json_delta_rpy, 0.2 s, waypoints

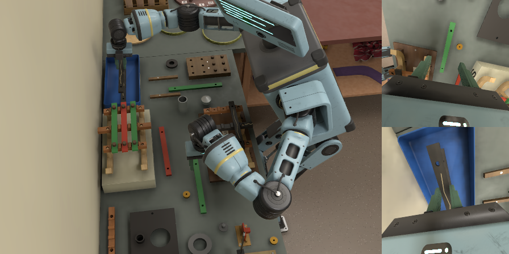R 695 -350 78, 6 0 -100, -100 2 -6, 21. L 403 303 168, -1 0 -100, 100 0 -1, 66. Base. Camera 523 1180 1459, -6 -63 -77, -99 11 -2

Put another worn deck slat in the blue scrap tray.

{"right": {"position": {"x": -0.4, "y": 1.9, "z": -9.7}, "rotation": {"roll": 0.0, "pitch": -0.1, "yaw": 0.0}, "grip": 0.00}, "left": {"position": {"x": -0.3, "y": 0.0, "z": -0.1}}}
